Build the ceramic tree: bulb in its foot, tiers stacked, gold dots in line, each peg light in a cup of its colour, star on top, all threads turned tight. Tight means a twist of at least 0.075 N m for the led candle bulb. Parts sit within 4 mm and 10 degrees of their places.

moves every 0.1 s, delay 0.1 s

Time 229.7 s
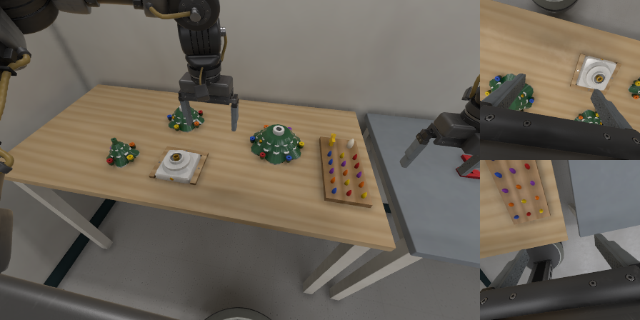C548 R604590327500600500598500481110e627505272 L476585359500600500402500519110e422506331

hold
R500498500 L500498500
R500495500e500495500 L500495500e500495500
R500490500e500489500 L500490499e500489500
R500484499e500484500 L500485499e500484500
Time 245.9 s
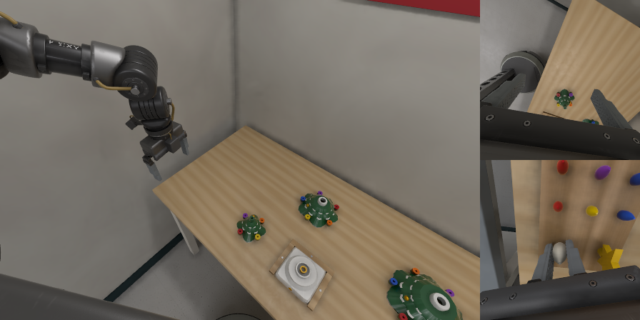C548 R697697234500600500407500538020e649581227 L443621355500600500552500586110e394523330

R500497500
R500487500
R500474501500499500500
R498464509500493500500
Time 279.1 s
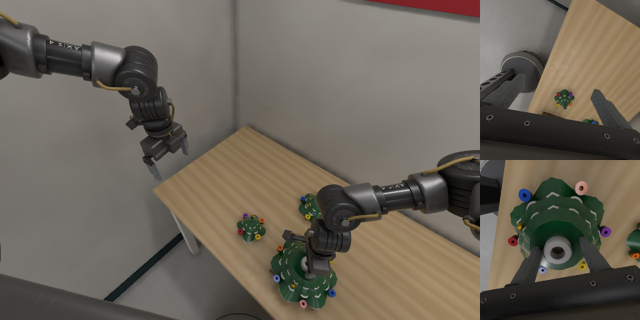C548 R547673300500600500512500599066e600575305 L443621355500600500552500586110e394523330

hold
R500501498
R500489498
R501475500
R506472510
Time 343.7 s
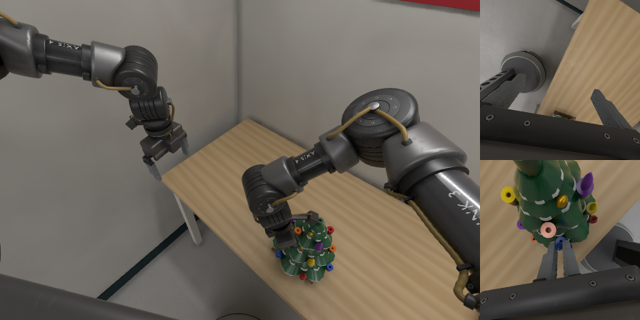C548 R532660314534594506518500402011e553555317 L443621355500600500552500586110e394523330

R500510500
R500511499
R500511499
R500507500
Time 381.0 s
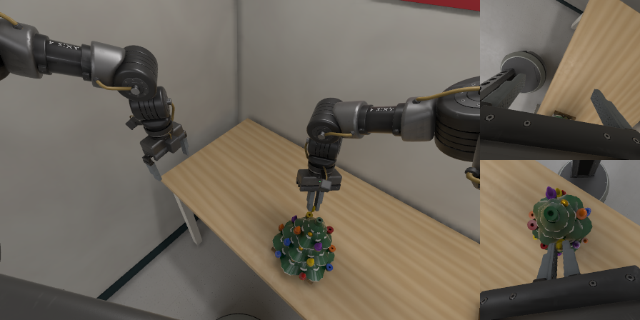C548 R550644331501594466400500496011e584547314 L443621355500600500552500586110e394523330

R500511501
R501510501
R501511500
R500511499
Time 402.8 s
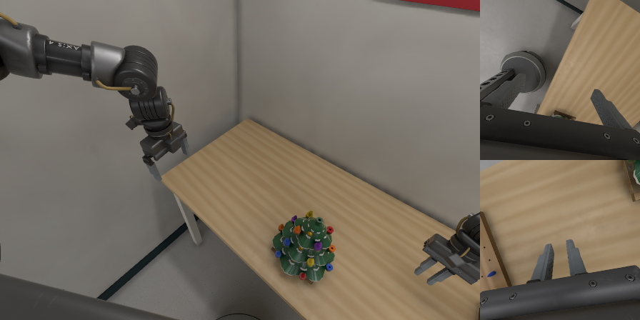C548 R631670285473594478436500577022e649565251 L443621355500600500552500586110e394523330

R536512448
R532513447500501500500
R530513445
R527512444
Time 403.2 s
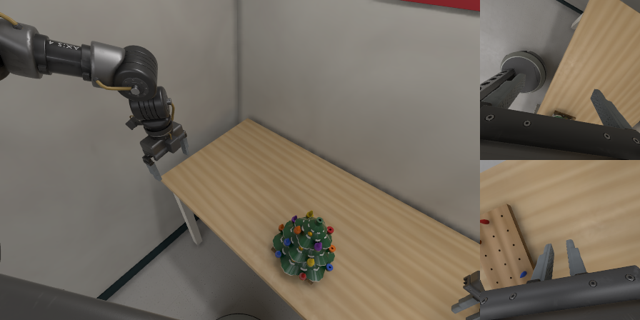C548 R647676262472594478438500578022e652565235 L443621355500600500552500586110e394523330

R525512442
R522513442
R519512442
R517512441
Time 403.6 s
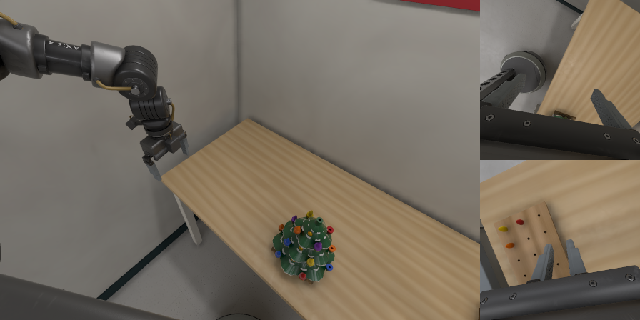C548 R657681237472594479438500578022e653565222 L443621355500600500552500586110e394523330

R514512440
R511510447
R507509458
R503506474
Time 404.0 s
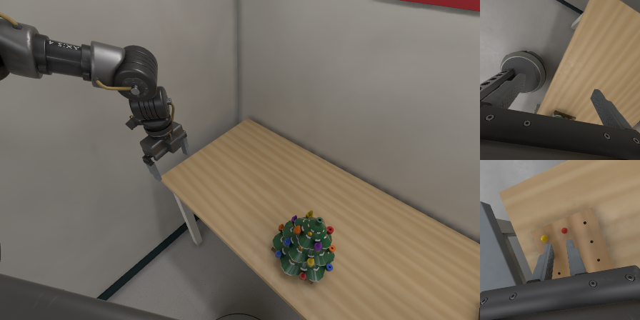C548 R663686213472594479438500578022e653565215 L443621355500600500552500586110e394523330

R501502489500500499500
hold
hold
hold
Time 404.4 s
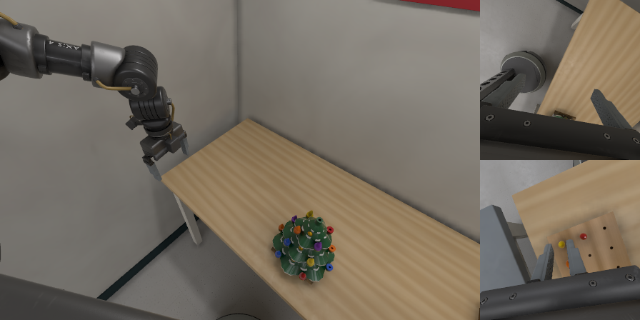C548 R663687208473594479438500578022e653565214 L443621355500600500552500586110e394523330

hold
R501514501
R501526502
R500524501500499500500
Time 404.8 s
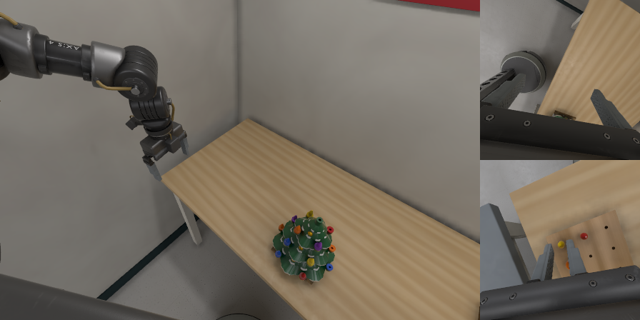C548 R664693209473594479438500578022e652570218 L443621355500600500552500586110e394523331

R500514501500499500486
R500505500
hold
hold
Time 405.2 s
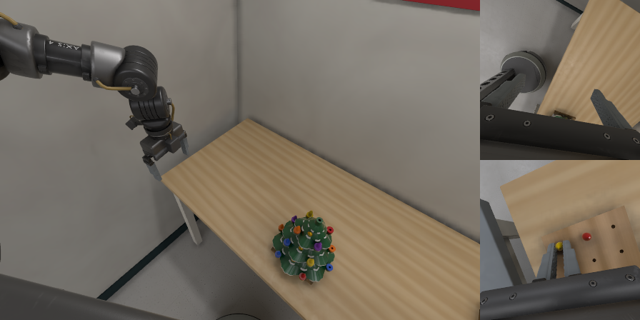C548 R664696209473594478437500578011e652573219 L443621355500600500552500586110e394523330

R500498500
R501488500
R500478503
R495476518500502500500
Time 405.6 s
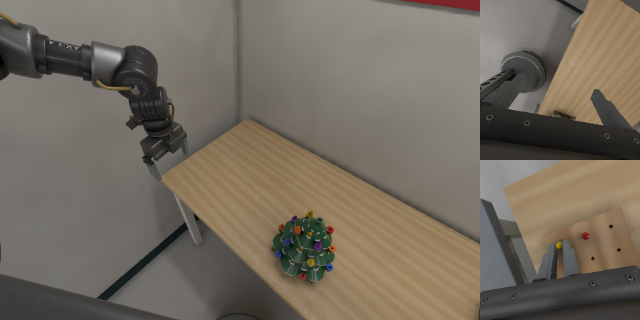C548 R664692209473594478437500578011e652569217 L443621355500600500552500586110e394523330

R491478535500503500500
R487480549500503500500
R484481556500504500500
R482482558500504501500
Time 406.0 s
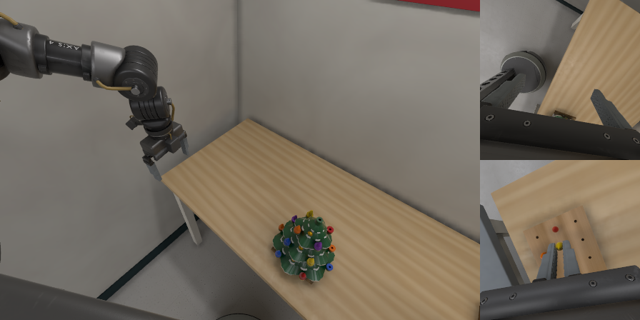C548 R659683228473594480441500581011e653564218 L443621355500600500552500586110e394523330

R480484558500504501500
R477487556499505500500
R474489557500506500500
R471492556500505500500
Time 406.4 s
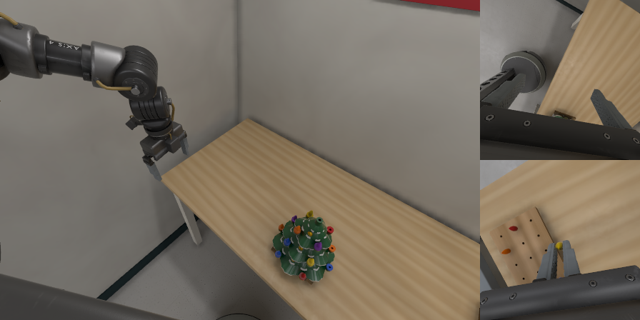C548 R649677253471594482447500585011e653565227 L443621355500600500552500586110e394523330

R468495554500505500500
R464498551500505501500
R460500548500505501500e493507534
R456502547500505500500e491508536
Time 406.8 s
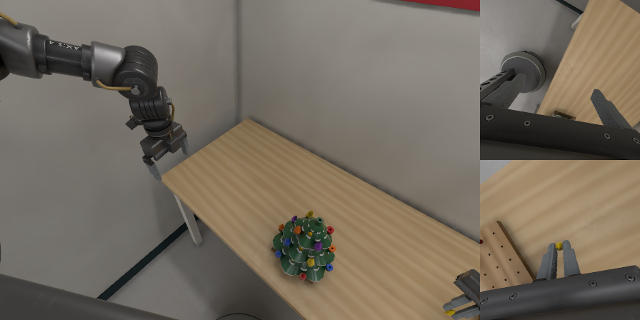C548 R634675275469594484453500588011e651568241 L443621355500600500552500586110e394523330

R455504543500506500500e490510534
R453505541500506500500
R452505540501505500500
R451505538501505500500
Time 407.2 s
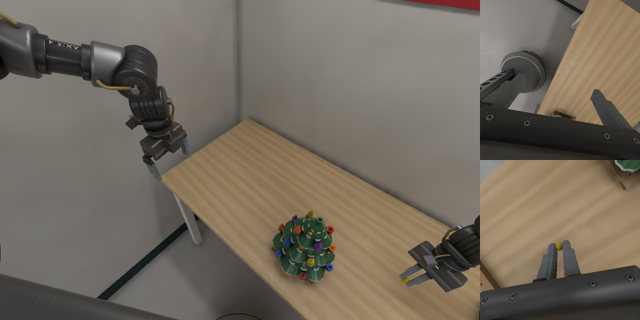C548 R613677294469594487461500592011e646573256 L443620355500600500552500586110e394523330

R450504538500505500500
R450501539500504500500
R452499539500504500500
R453497539500504500500
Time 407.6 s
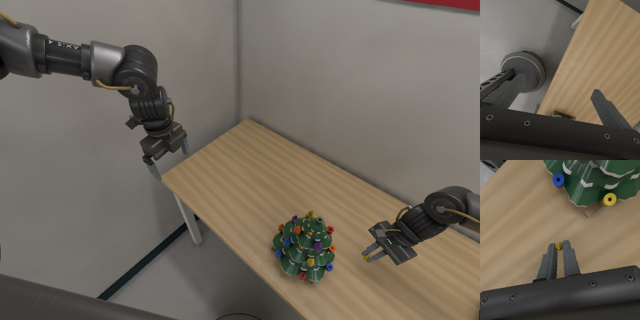C548 R592678310468594488467500594011e636579272 L443620355500600500552500586110e394523330

R456495538501504500500
R465495531501503500500e476501529
R474496524500502501500
R486497513
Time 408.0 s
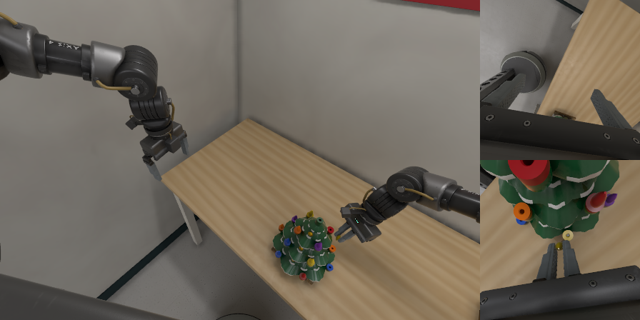C548 R576676324467594490472500596011e625581284 L443621355500600500552500586110e394523330

hold
hold
hold
hold
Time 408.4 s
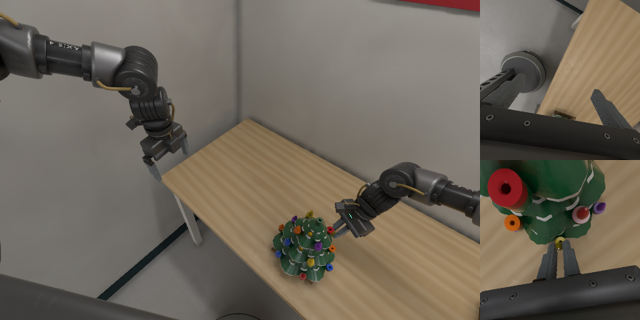C548 R575676325467594490472500596011e624581285 L443621355500600500552500586110e394523330

hold
R499505500500500499500
R498511499
R498512498
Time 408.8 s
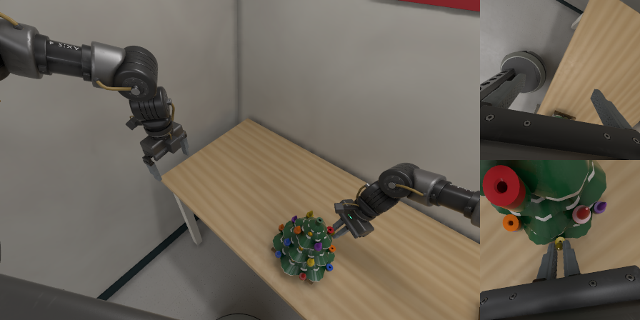C548 R575679325468594490472500596011e623582286 L443621355500600500552500586110e394523330

R500510499
R500510500
R500511500
R500507500501500500500
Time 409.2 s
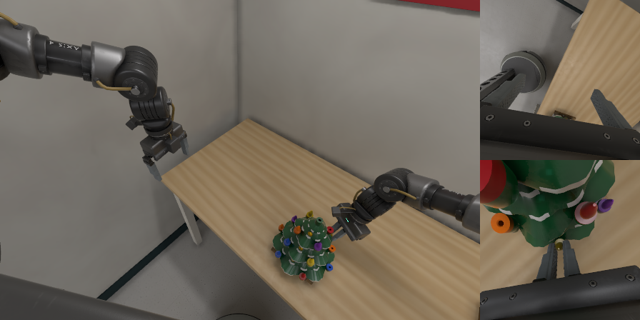C548 R575683325467594490472500596011e622585286 L443621355500600500552500586110e394523330

R500502500
hold
hold
R500500500500500500511
hold
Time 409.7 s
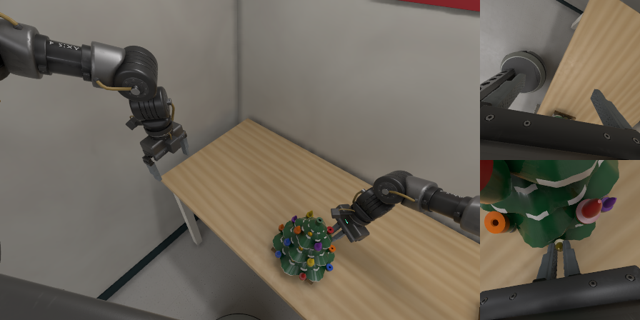C548 R575684325467594491472500596011e622585286 L443621355500600500552500586110e394523330

hold
hold
R504494501
R511485503
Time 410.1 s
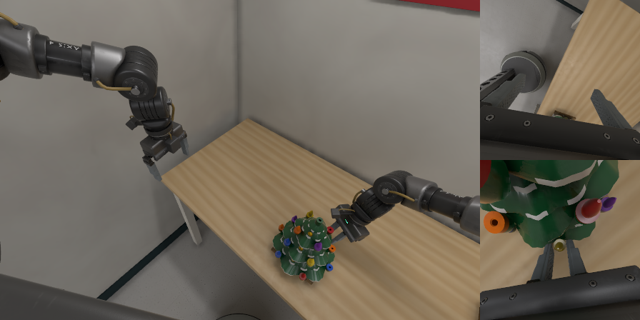C548 R575684325467594491472500596022e622585285 L443621355500600500552500586110e394523330

R520484494
R527492476500498500500
R532499462500496500500
R536503454500494500500
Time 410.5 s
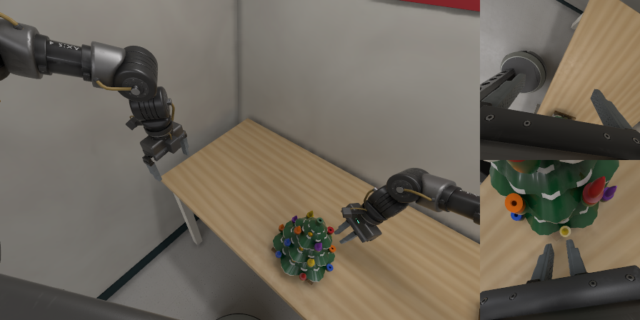C548 R584679319468594490470500595022e632581277 L443621355500600500552500586110e394523330

R538504452500494500500
R538503453499494500500
R540502454499493500500
R540503454500493500500e520487464
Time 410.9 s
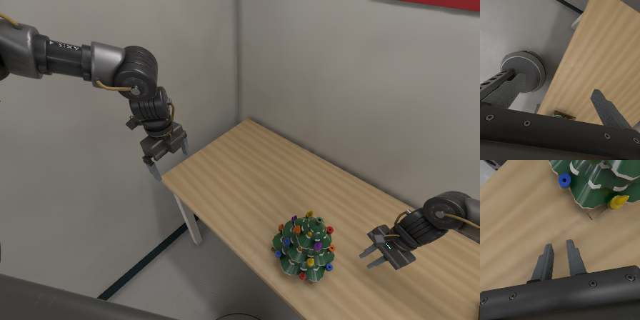C548 R601680299469594487461500592022e642578261 L443621355500600500552500586110e394523330

R541503453500493500500
R541502454500493500500
R542503455500493500500
R542503455500493500500
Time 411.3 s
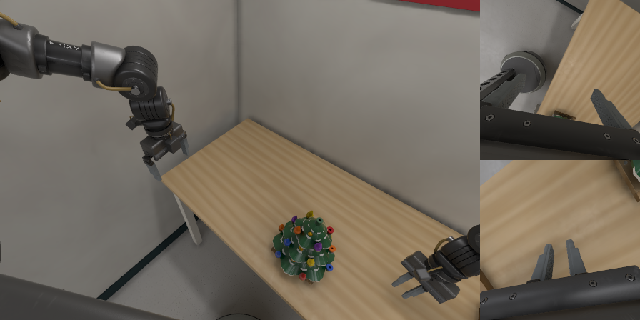C548 R619681279471594484452500588022e649573245 L443621355500600500552500586110e394524330

R540502455499493500500
R540502453499493500500
R538502452500493500500
R536503451500494500500
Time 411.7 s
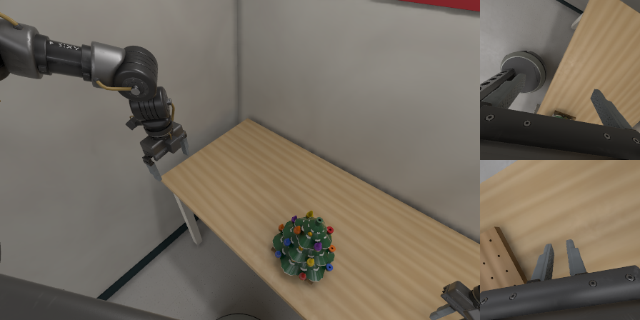C548 R636682259472594481443500582022e652569231 L443621355500600500552500586110e394523330

R533504448500495500500
R530504446500496499500
R524505445500497499500
R519506446
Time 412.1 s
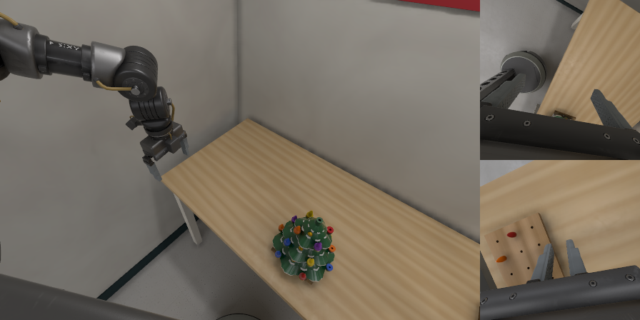C548 R650684236474594479437500578022e653565220 L443621355500600500552500586110e394523330

R513507451
R508507462500500500500
R504505476
R501502490
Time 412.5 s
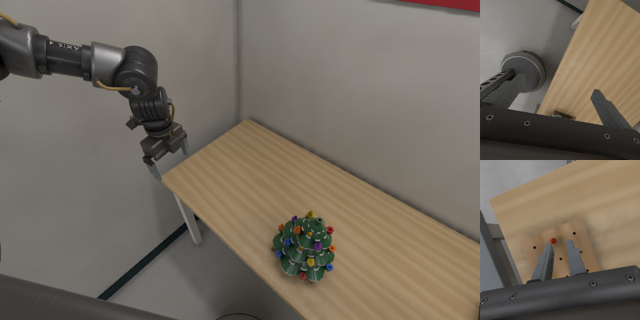C548 R655687217474594479436500577022e653564214 L443621355500600500552500586110e394523331

hold
hold
hold
hold
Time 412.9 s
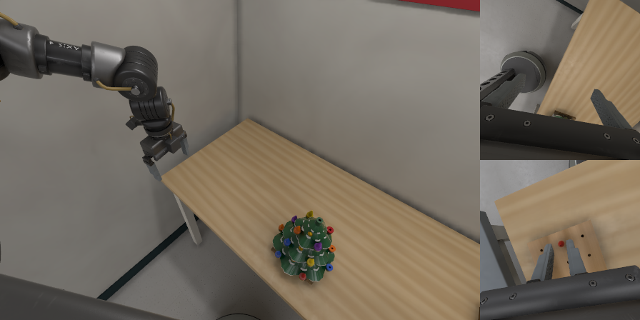C548 R655687216474594479436500577022e653564214 L443621355500600500552500586110e394523330

hold
hold
R499514501
R499526501
R499523500
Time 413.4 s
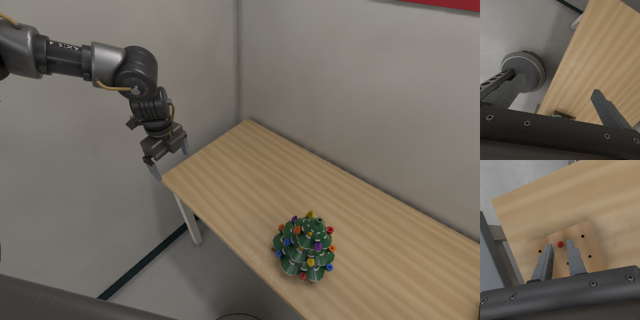C548 R655693217474594479436500577022e653569217 L443621355500600500552500586110e394523331

R501513499499500500486e498510510
R500505499e500505508
hold
hold
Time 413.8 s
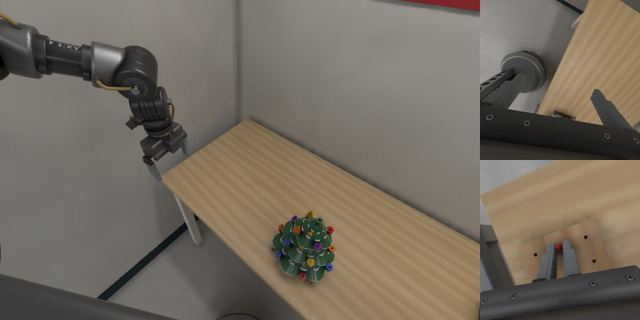C548 R655696216474594478436500577011e652571220 L443621355500600500552500586110e394523330

R500498500
R500488500
R498478504
R491478519500502500500
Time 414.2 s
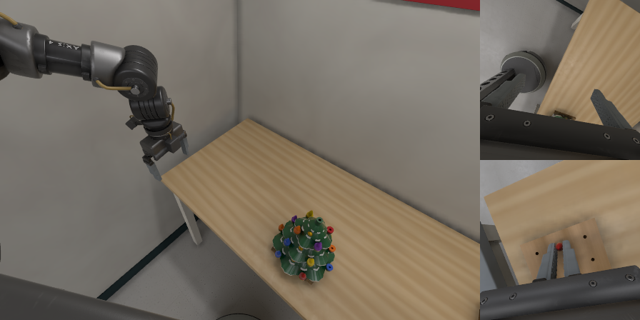C548 R655692217474594478436500577011e653567217 L443621355500600500552500586110e394523330

R484482537500504500500
R477484550500506500500
R473484557500507501500
R470483558500508501500
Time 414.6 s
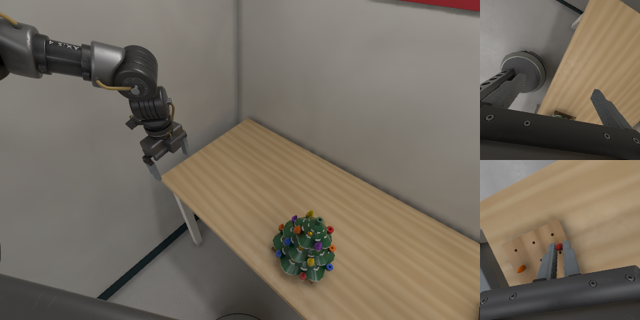C548 R646684237472594481443500582011e653565220 L443621355500600500552500586110e394523330

R468482555500509500500
R465481553500509500500
R463480551500509501500
R460479549500509501500e498500524
